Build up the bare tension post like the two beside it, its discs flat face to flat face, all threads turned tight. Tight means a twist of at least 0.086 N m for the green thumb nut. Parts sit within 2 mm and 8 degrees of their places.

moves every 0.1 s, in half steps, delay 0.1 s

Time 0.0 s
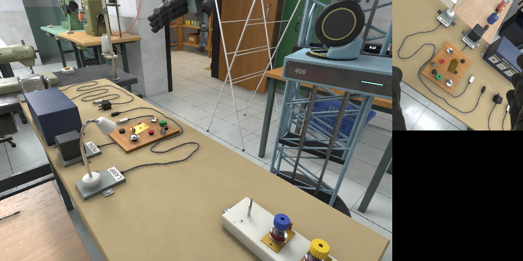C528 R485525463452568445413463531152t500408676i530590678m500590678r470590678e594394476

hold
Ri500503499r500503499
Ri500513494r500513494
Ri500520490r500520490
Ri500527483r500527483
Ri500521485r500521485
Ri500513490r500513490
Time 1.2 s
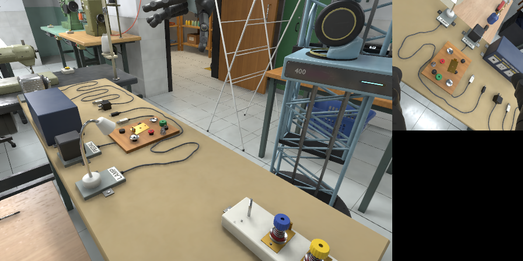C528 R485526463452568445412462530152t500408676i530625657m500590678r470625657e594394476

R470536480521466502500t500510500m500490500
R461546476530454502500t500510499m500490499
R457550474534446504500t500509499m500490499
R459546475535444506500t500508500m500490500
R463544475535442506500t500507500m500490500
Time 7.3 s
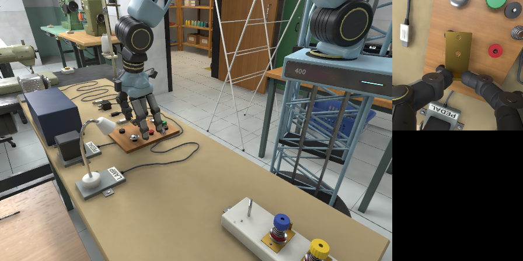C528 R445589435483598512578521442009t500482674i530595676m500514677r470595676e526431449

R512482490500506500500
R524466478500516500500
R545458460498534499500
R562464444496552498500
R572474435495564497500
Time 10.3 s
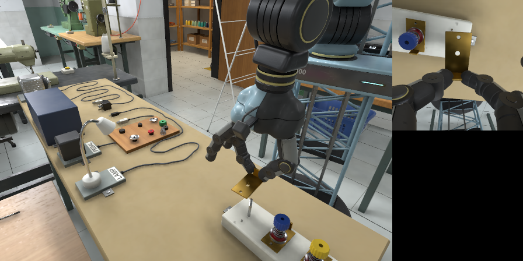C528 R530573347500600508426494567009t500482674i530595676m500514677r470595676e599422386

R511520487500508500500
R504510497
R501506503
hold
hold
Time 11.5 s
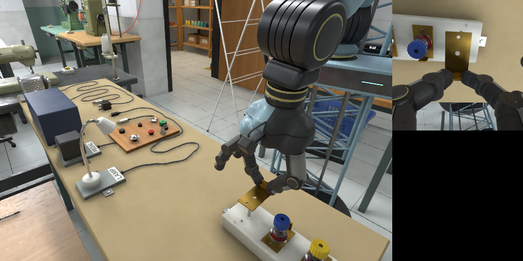C528 R534578343500600509433494574009t500482674i530595676m500514677r470595676e600426381

R496508507501502498500
R496508507501502498500
R499508506
R501508503
R502506501
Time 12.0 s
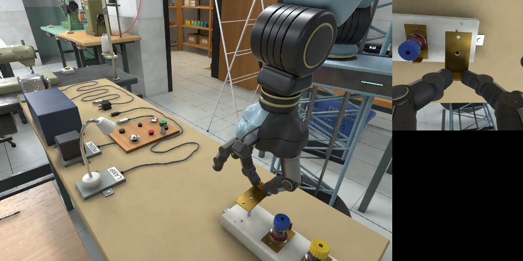C528 R533580345502599510434493575009t500482674i530595676m500514677r470595676e599427380

R501506503
R502506501
R500506500
R500506500
R499506502
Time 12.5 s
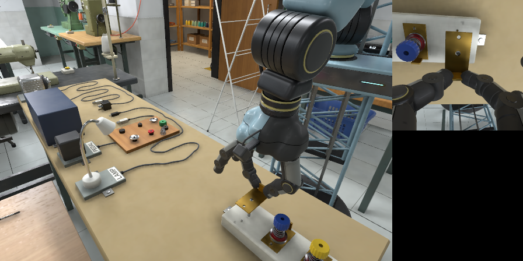C528 R533582345502599510434493575009t500482674i530595676m500514677r470595676e599428379

R499504502
hold
hold
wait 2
R500502500
R502504501
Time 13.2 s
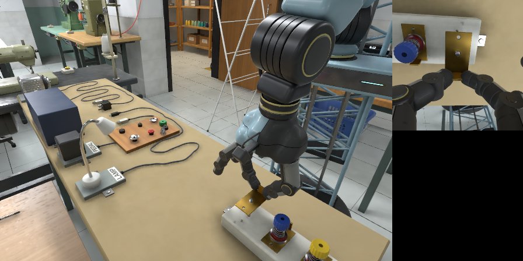C528 R533583345502599510434493575009t500482674i530595676m500514677r470595676e598429379

R502508501
R500510500
R499512502
R500512500
R502510501
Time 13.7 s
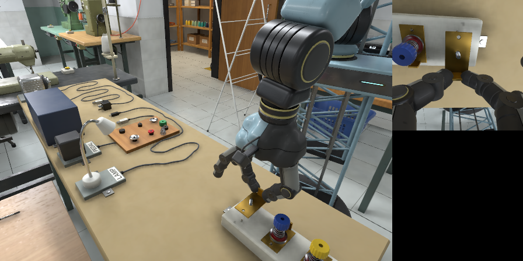C528 R533585345502599511434493575009t500482674i530595676m500514677r470595676e598430377

R500510500
R500512500
R500512500
R502512501
R502510501
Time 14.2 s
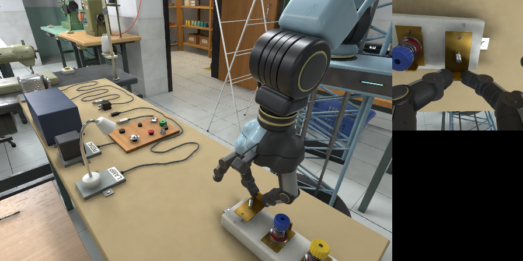C528 R533588345502599511434493575009t500482674i530595676m500514677r470595676e597432376

R500510500
R500510500
R499512502
R499512502
R500510500
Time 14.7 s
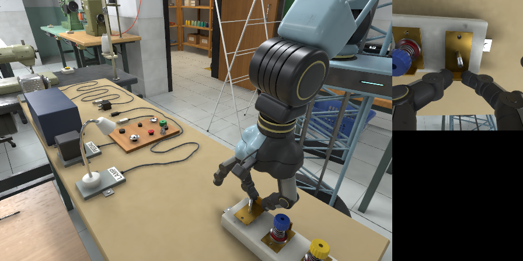C528 R534592345502599510434493575009t500482674i530595676m500514677r470595676e596433375

R500506500
R500504500
R500504500t500522490m500465481
Rt500509497m500484494
Rt500499500m500499500
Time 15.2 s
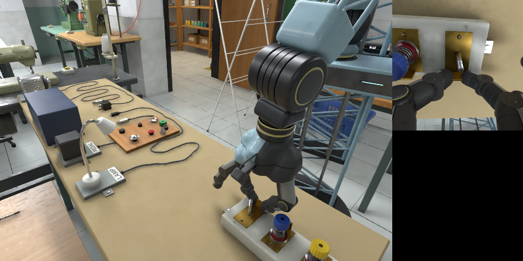C528 R534593345502599510434493575009t500482674i530595676m500514677r470595676e595434374

Rm500500499
Rm500500499
Rt500500499m500500499
Rt500498500m500501500
R499500502t500493500i500507497m500507500r500507497
Rt500490501i500516491m500510500r500516491
Rt500493501i500517490m500507501r500517490
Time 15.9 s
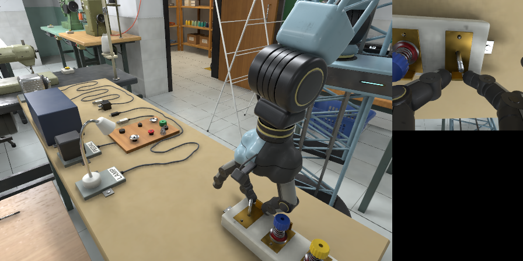C528 R534594345502599510434493575016t500479675i530595676m500517678r470595676e595434374

Rt500498501i500516490r500516490
Ri500512492m500501500r500512492
Ri500510492r500510492
Ri500507494r500507494
Ri500505496r500505496
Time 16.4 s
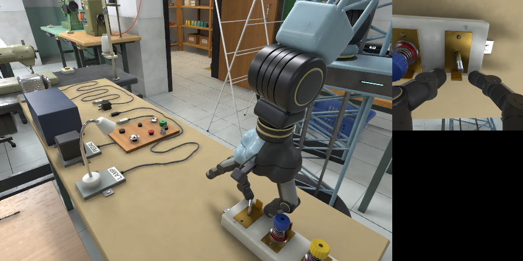C528 R533594345502599510434493575031t500472676i530618662m500526678r470618662e595434374

hold
R500490500i500501499r500501499
R500476500
R499460502
R497446505
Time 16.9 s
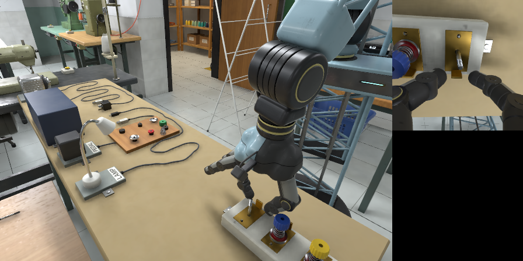C528 R534591345502599510434493575031t500472676i530624657m500526678r470624657e596433375

R487440518
R477442533
R471454541
R472468538
R480484526
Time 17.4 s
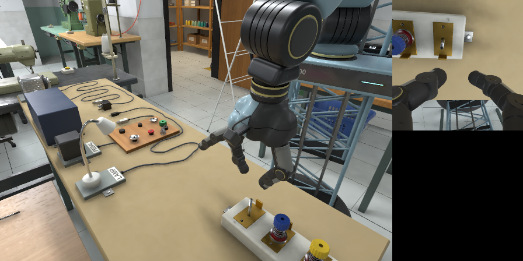C528 R530578350501599510434493575031t500472676i530624657m500526678r470624657e597424384

hold
hold
hold
hold
hold
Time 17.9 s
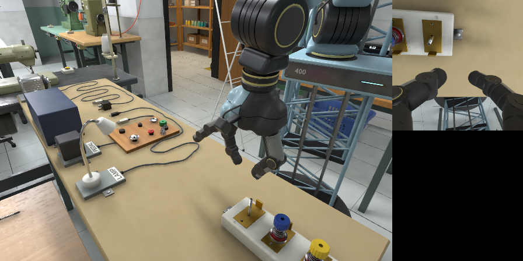C528 R527575354502599510434493575031t500472676i530624657m500526678r470624657e596423385

Rt500494502m500506502
Rt500475507m500525506
Rt500455505m500546504
Rt500445498m500551498
Rt500458494m500540494
Rt500477494
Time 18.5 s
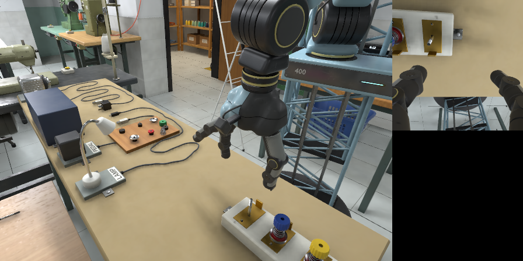C528 R527575354502599510434493575113t500433683i530624657m500569683r470624657e596423385

Rt500487495
hold
R499500502t500497499m500499500
R490500515500502500500t500503500m500496500
R479502532500504500500t500508500m500492500
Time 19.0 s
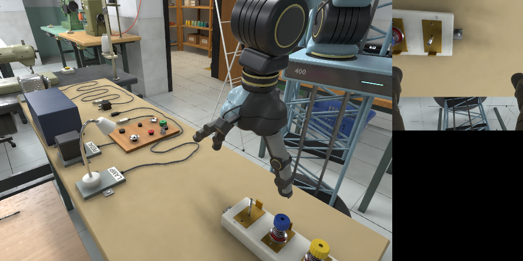C528 R527575354502599510434493575152t500407676i530624657m500590678r470624657e596423385

R465504556498508499500t500510500m500491500
R453506577497512501500t500510499m500490499
R444506590497514501500t500509500m500490500
R440508598497516501500t500508500m500490500
R438508599497518501500t500507500m500490500
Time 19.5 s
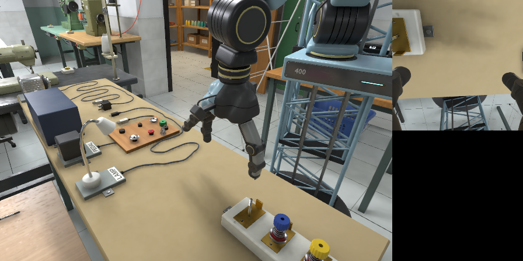C528 R517577370502600509440494580131t500421676i530624657m500575678r470624657e587421390

R439508599497520501500t500506500m500489500
R439508599499520502500t500507500m500489500
R439508599499520502500t500507500m500489500
R439508599499520502500t500508500m500489500
R439508599496520503500t500509500m500489500
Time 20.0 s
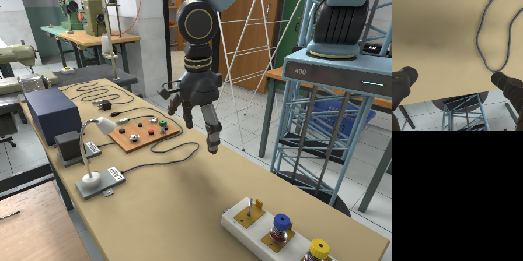C528 R502579392503600506454496588107t500430676i530624657m500560678r470624657e572421398

R439508599496520503500t500509500m500489496
R439508599498520504500t500509499m500489490
R439508599499520502500t500509499m500489486
R439508599499520502500t500509499m500490486e442520531
R439508599498520504500t500509499m500496493e443520534
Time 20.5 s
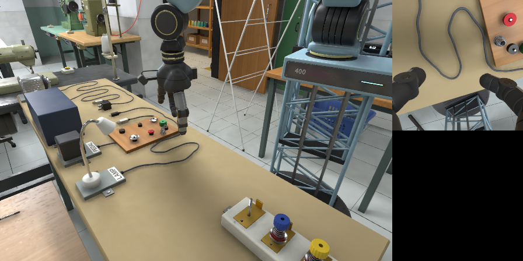C528 R484581421502600503472498596073t500443676i530624657m500539669r470624657e556424407

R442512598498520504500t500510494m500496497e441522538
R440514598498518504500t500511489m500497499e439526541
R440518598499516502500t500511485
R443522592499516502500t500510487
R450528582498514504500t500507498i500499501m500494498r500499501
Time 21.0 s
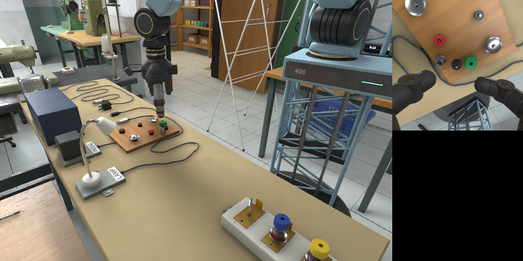C528 R467585446501600501489499599049t500460665i530624657m500532661r470624657e539431417

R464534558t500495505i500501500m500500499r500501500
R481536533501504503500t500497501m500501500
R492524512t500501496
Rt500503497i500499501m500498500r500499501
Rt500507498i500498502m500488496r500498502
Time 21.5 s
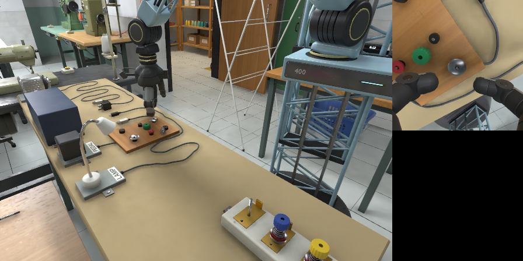C528 R458592459500600500496500600045t500462662i530625657m500531660r470625657e528438424

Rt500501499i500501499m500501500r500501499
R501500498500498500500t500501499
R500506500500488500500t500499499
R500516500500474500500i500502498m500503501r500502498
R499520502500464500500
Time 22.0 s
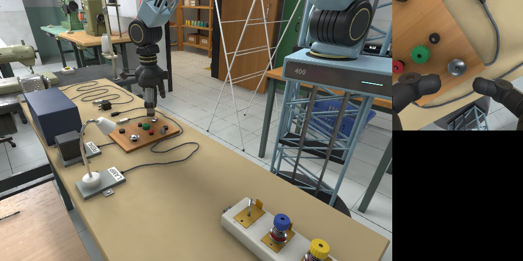C528 R458593459500600500495500600040t500467658i530623659m500530659r470623659e528438424

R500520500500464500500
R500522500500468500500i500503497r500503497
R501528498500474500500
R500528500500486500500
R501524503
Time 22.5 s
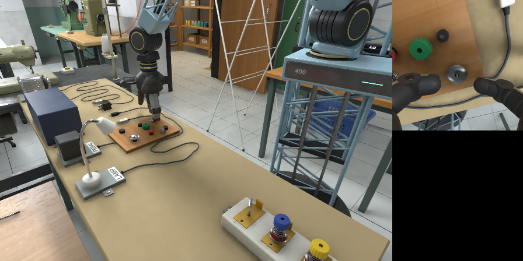C528 R458599459500600500464500593042t500466658i530622659m500531660r470622659e524440429

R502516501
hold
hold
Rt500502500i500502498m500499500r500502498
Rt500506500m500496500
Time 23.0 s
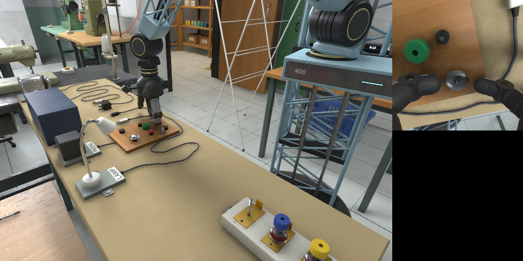C528 R458603459500600500462500593042t500466658i530622659m500531660r470622659e523442430

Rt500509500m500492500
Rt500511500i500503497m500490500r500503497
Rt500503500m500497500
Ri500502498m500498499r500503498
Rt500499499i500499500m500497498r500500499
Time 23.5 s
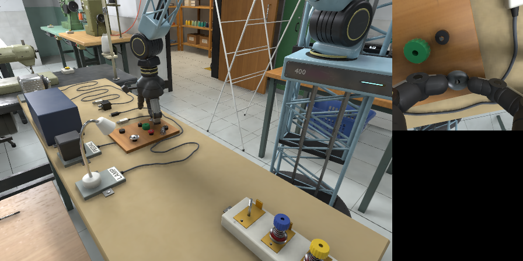C528 R458603459500600500463500593025t500475658i530621661m500523660r470621661e523442430

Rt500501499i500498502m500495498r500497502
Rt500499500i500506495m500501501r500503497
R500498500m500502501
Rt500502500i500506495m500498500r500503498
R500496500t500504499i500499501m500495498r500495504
